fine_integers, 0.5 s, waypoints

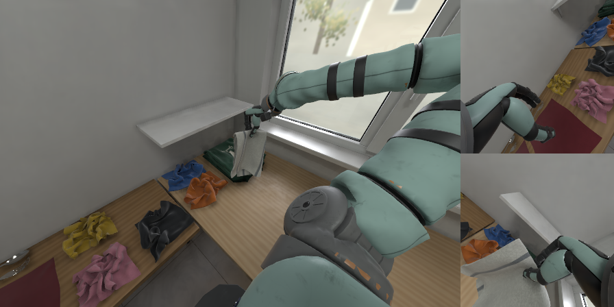R 326 -448 1272, 12 -1 -99, 98 -14 12, 3, tips 17 26 105, 14 44 106, 2 39 106. L 417 273 1181, 1 0 -100, -98 20 -1, 50, tips 13 -8 104, 18 -71 105, 4 -71 106. Base. Head -46 37. Camera 43 -58 1538, 55 -57 -61, -72 -70 0
32591,-44776,127169,23039,20011,1192,310,1676,2580,10521,1438,4380,10568,182,3921,10618,41736,27292,118108,-19764,24321,-131,5018,1274,-788,10427,1760,-7059,10524,363,-7072,10556,0,0,0,-7985,6504

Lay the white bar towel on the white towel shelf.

34164,-45231,126547,23125,20092,1085,0,1509,4740,9703,1652,2928,9929,412,3158,10130,43188,26844,117655,-19810,24379,17,4992,1273,-813,10419,1758,-7052,10502,366,-7067,10561,11740,-3298,126,-7969,6504
